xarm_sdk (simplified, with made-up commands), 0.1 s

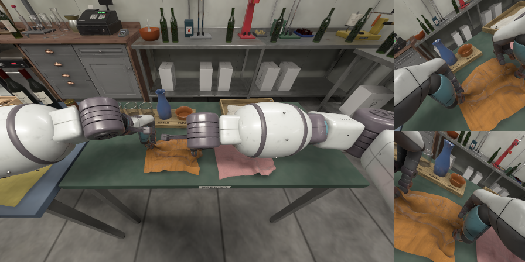R 596 8 863, 2 5 -100, 100 -8 1, 22, tips 21 28 153, 22 88 155, 8 54 92. L 599 184 892, 0 -5 -100, -100 7 0, 0, tips 22 -41 153, 27 -59 154, 9 -56 78. Base. Head 0 46. Camera 233 0 1333, 70 0 -72, 0 -100 0
right.set_servo_cartesian([595.5, 8.1, 863.2, 179.4, -2.8, 85.5])
right.set_gripper_position(160)
right.move_thumb(21.3, 28.3, 153.3)
right.move_index(22.5, 87.8, 154.8)
right.move_middle(8.1, 54.5, 92.3)
left.set_servo_cartesian([598.9, 183.8, 892.2, 180.0, -2.8, -93.9])
left.set_gripper_position(0)
left.move_thumb(21.6, -40.8, 153.1)
left.move_index(26.6, -59.3, 153.6)
left.move_middle(9.1, -56.0, 78.3)
base.move(0.0, 0.0, 0.0)
head.move(0.0, 45.9)

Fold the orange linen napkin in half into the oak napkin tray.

right.set_servo_cartesian([595.5, 7.9, 863.2, 179.4, -2.8, 85.5])
right.set_gripper_position(17)
right.move_thumb(22.0, 38.7, 150.8)
right.move_index(23.4, 78.1, 152.2)
right.move_middle(8.1, 54.6, 91.4)
left.set_servo_cartesian([598.9, 183.6, 892.2, 179.9, -2.8, -93.9])
left.move_thumb(22.6, -53.7, 149.2)
left.move_index(28.0, -48.4, 149.2)
left.move_middle(9.2, -56.0, 78.3)
base.move(0.2, 0.0, 0.0)
